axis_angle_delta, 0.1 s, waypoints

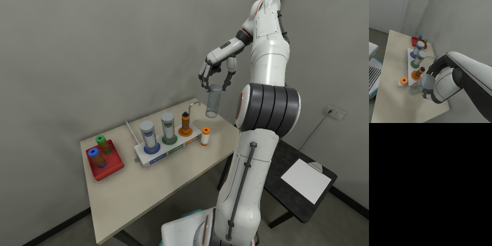R 539 -166 310, -1 0 -100, 25 97 0, 52, tips 22 29 177, 34 102 178, 9 103 178, -14 60 80, -31 60 73. Camera 22 132 609, 72 -21 -67, -28 -96 0

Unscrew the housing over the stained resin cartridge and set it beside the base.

position: 1.8 -3.3 -3.4; rotation: -0.15 -0.07 -0.99 4.1; gripper: 3.7; thumb: 0.3 4.0 -1.1; index: -0.2 -1.9 -0.5; middle: -0.1 -1.9 -0.7; ring: 0.0 0.0 0.0; little: 0.1 -0.1 0.1
